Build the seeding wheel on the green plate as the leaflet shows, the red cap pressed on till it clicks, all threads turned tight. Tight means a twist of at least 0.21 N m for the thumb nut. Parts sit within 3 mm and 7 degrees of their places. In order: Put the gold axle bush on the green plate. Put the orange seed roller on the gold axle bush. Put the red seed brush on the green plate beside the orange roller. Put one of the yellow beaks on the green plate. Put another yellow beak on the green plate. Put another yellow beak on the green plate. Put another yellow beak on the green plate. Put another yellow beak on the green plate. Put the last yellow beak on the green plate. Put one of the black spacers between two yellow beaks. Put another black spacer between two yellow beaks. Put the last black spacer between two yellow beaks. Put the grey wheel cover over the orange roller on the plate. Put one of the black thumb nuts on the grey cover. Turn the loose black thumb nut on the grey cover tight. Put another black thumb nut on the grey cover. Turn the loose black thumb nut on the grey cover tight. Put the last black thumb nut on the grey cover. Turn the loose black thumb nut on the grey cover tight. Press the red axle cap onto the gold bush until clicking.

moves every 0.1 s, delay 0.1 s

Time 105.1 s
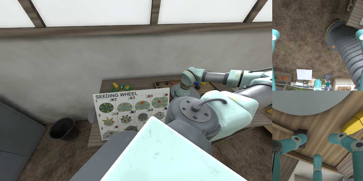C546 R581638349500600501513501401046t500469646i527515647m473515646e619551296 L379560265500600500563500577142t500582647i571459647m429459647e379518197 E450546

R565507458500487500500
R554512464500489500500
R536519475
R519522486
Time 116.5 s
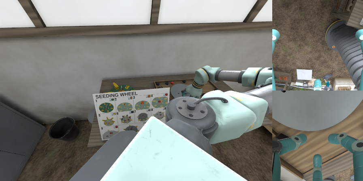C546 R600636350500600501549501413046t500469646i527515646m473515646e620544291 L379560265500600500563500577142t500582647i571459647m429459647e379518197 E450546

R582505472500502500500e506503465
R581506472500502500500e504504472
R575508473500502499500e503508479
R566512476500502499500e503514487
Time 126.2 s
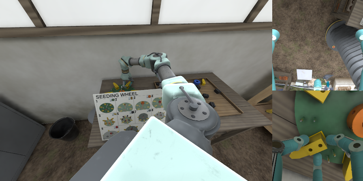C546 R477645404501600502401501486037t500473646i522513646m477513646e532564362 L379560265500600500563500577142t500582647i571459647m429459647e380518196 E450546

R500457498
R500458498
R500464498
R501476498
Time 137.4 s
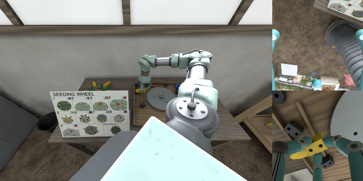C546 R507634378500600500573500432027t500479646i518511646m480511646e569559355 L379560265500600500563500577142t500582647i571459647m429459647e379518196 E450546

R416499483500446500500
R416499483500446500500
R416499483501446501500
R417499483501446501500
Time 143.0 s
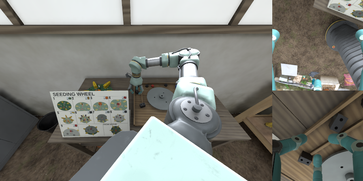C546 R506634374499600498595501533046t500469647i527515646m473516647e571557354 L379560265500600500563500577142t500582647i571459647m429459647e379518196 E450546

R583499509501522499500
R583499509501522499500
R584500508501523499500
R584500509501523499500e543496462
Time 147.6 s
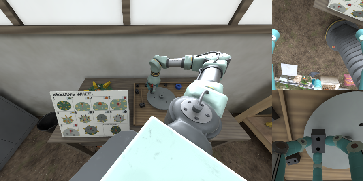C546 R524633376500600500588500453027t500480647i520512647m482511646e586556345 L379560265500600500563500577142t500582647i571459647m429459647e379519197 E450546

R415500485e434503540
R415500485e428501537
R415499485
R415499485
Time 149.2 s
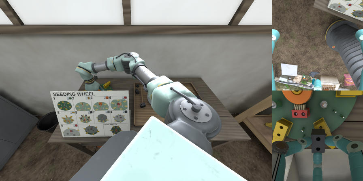C546 R420636358500600499588499452027t500480647i520512647m482511646e489563352 L379560265500600500563500577142t500582647i571459647m429459647e380519196 E450546

R482510496
R493506498
hold
hold
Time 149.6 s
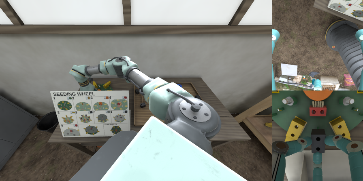C546 R415639357500600499588500452027t500479647i520512647m482510646e484565349 L379560265500600500563500577142t500582647i571459647m429459647e380519196 E450546

R501499499
hold
Rm504498499
hold
R502499499
R503499500
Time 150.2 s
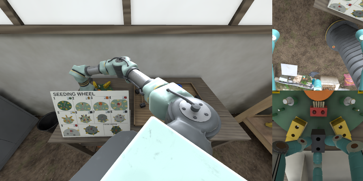C546 R415639357500600500588500452027t500479647i520512647m481511646e484565349 L379560265500600500563500577142t500582647i571459647m429459647e380519196 E450546

hold
hold
hold
R502499499501500500500
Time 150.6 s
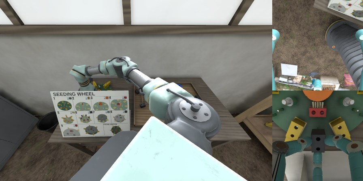C546 R415639357500600500588500453027t500479647i520512647m481511646e484565349 L379560265500600500563500577142t500582647i571459647m429459647e380519196 E450546

R501500500
R501504500
R501508500
R501512499
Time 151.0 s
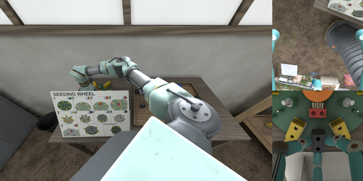C546 R415640357500600500588500452027t500479647i520512647m481511646e484565349 L379560265500600500563500577142t500582647i571459647m429459647e380519196 E450546

R501514499
R502514499
R502511499
hold
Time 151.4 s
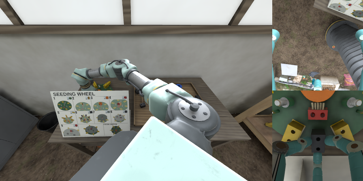C546 R415645357500600500588500453027t500480647i520512647m481511646e484569348 L379560265500600500563500577142t500582647i571459647m429459647e380519196 E450546

hold
R501500499
hold
hold
Rt500504499i495496498m503498499
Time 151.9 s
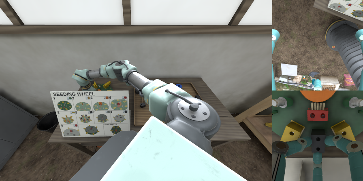C546 R415646357500600500588500452027t500479647i520512647m481511646e483569348 L379560265500600500563500577142t500582647i571459647m429459647e380519196 E450546

Rt500501499i498499499m501499499
Rt500499500i501500500m499500500
Rt500498500i502501500m498501500
Rt500497500i503501500m497502500
Rt500496500i503501500m497502500
hold
Rt500498500i501500500
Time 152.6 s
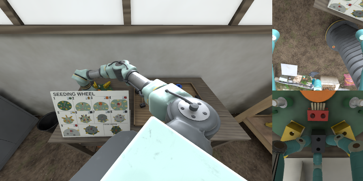C546 R415646357500600500588500452034t500476647i523513647m479512646e483569347 L379560265500600500563500577142t500582647i571459647m429459647e380519196 E450546

R502498499t500499500
hold
R503495500
R507483500
R516471500t500497500i502501500m498501500
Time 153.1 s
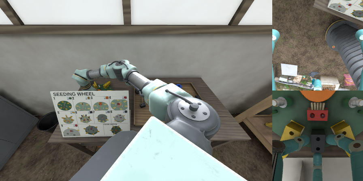C546 R416645357500600500588500452036t500474647i523513647m477513646e484568348 L379560265500600500563500577142t500582647i571459647m429459647e380519196 E450546

R537468501
R560474502m498501500
R578483503
R585490503500499500500
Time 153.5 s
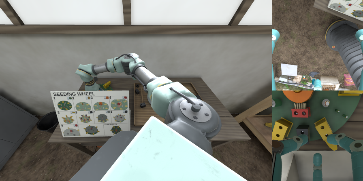C546 R430637358500600501588501453041t500471647i525514647m475514647e500562357 L379560265500600500563500577142t500582647i571459647m429459647e380519196 E450546

R587495503
R587497502
R587498502499499500500
R587498502
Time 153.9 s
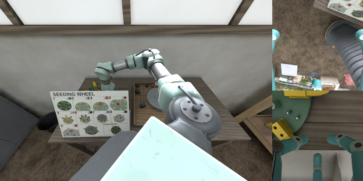C546 R457636360499600501588501453041t500471647i525514647m475514647e527560362 L379560265500600500563500577142t500582647i571459647m429459647e379519196 E450546

R587498503
R587498503
R587499502500499499500
R586499502
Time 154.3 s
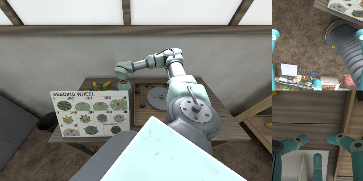C546 R485635362499600501589501454041t500471647i525514647m475514647e554559360 L379560265500600500563500577142t500582647i571459647m429459647e379519196 E450546

R586499502500499499500
R586498502
R586498502
R586498502
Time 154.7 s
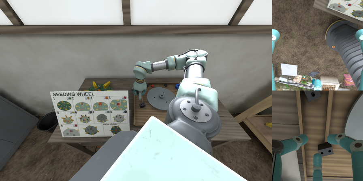C546 R512636363499600501589501455041t500471647i525514647m475514647e579557349 L379560265500600500563500577142t500582647i571459647m429459647e379519196 E450546

R586498502500499500500
R586498502e558495447 Le500501502
R586498503e552496446
R586498502500499499500e545496447
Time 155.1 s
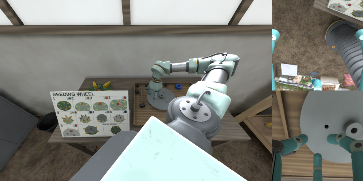C546 R536635365499600501589501455041t500471647i525514647m475514647e595555337 L379560265500600500563500577142t500582647i571459647m429459647e379519197 E450546

R587499502e538493448
R587498502e532493451
R587498502
R586498503500499500500
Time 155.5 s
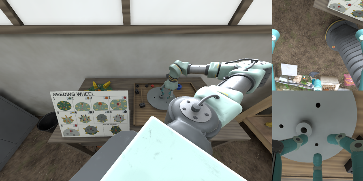C546 R563636367500600500590500456041t500471647i525514647m475514647e609554320 L379560265500600500563500577142t500582647i571459647m429459647e379519197 E450546

R586498503
R586498503e512494473
R587498502e510498476
R587498502501499499500e507500482
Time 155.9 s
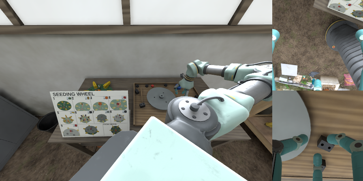C546 R594636369499600500590501456041t500471647i525514647m475514647e616551306 L379560265500600500563500577142t500582647i571459647m429459647e379519197 E450546

R586498502e504501489
R583498502e501502498
R572498502500499499500e499505503
R557498501
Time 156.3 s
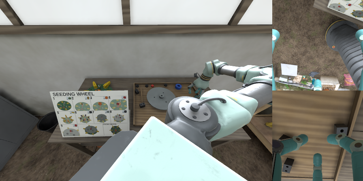C546 R620636370500600500590501457041t500471647i525514647m475514647e617552304 L378560265500600500563500577142t500582647i571459647m429459647e378519197 E450546

R536498500
hold
R507498499
hold
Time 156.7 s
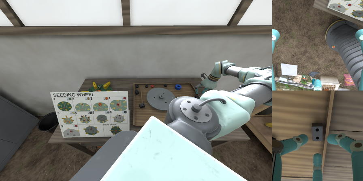C546 R629637370500600500591500458041t500471647i525514647m475514647e616554305 L378561265500600500563500577142t500582647i571459647m429459647e378520197 E450546

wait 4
R499499499
hold
hold
hold
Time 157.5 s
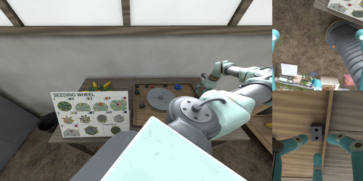C546 R629637371500600500591500458041t500471647i525514647m475514647e616554305 L378561265500600500563500577142t500582647i571459647m429459647e378520197 E450546

hold
R498508498500499500500
R498517497500498501500
R498524497
R499525498500498500500
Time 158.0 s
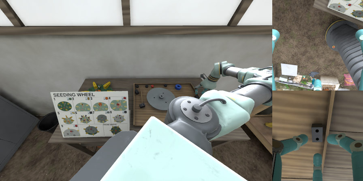C546 R628640370500600500591500459041t500471647i525514647m475514647e616556306 L378561265500600500563500577142t500582647i571459647m429459647e378520197 E450546

R500518499
hold
hold
hold
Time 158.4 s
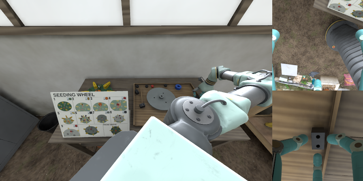C546 R628646370500600500592500460041t500471647i525514647m475514647e615558307 L378561265500600500563500577142t500582647i571459647m429459647e378520197 E450546

hold
R498498498t500502499i498499499m502499499
R496498499t500505499i493496498m506496498
R495498499t500501500i498499500m501499500
R495499499t500503499i495498499m504498499
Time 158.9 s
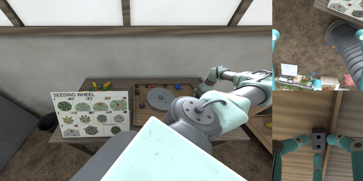C546 R628646370500600500592500460035t500474646i522512646m478512645e615558307 L378561265500600500563500577142t500582647i571459647m429459647e378520197 E450546

R495499498t500500501i500500501m500500501
R495499498t500504499i496497499m505498499
R496502498t500499501i502501501m498501501
R497504499i503502501
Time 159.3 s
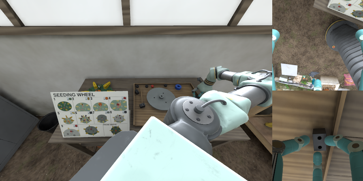C546 R626646370500600500592500460032t500475646i520512646m480512646e616558307 L378561265500600500563500577142t500582647i571459647m429459647e378520197 E450546

R499505499i504503501
Ri504502501
Ri501500500
Rt500504500i496498500m503498500
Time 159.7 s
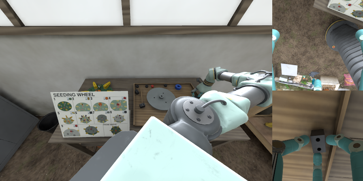C546 R626648370500600500592500460036t500474647i523514647m478513646e615559307 L378561265500600500563500577142t500582647i571459647m429459647e378520197 E450546

Rt500505500i496497500m504498500
Rt500505500i496497500m504498500
Rt500505500i495497500m504498500
Rt500503499i496498499m503498499
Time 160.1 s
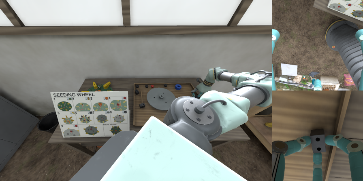C546 R626648370500600500592500460029t500478647i521512647m480511647e615559307 L378561265500600500563500577142t500582647i571459647m429459647e378520197 E450546

Rt500505497i492496496m507496496
Rt500505497
Rm507497497
Rm506498498
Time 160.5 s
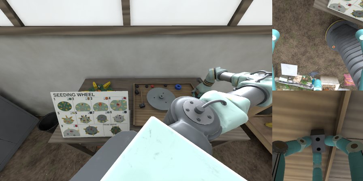C546 R626648370500600500592500460027t500479646i520512646m481510646e615559307 L378561265500600500563500577142t500582647i571459647m429459647e378520197 E450546

hold
Ri493495497
hold
hold
R496481499e502494495
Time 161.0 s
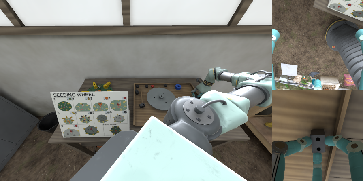C546 R626648370500600500592500460027t500479646i520512646m481510646e615559307 L378561265500600500563500577142t500582647i571459647m429459647e378520197 E450546

R489466499501499500500e504482493
R469458499501496500500e504476491 Le500499501
R448462499500493500500e502476494
R429473499500490500500
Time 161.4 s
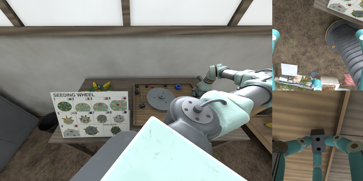C546 R620639370500600500592500462027t500479646i520512646m481510646e616553304 L378562265500600500563500577142t500582647i571459647m429459647e378520197 E450546

R419482500500489500500
R415490500500488500500
R413495500500488501500e489498525
R413497499500488501500e486505531
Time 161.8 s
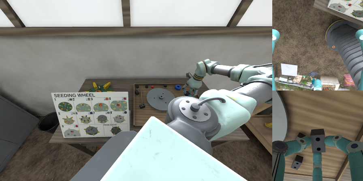C546 R595635371501600500596499473027t500479646i520512646m481510646e615550308 L378563265500600500563500577142t500582647i571459647m429459647e378520197 E450546

R413498499500488501500
R413498499500488501500
R413498499500488500500
R413499499500488500500
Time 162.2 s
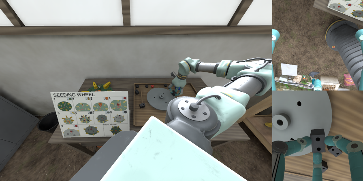C546 R568633370500600500599500486027t500479646i520512646m481510646e609551320 L379561265500600500563500577142t500582647i571459647m429459647e378520197 E450546

R413498500500488500500m506499498e463512553
R413499500500489501500
R413498500500488501500
R414498499500488501500
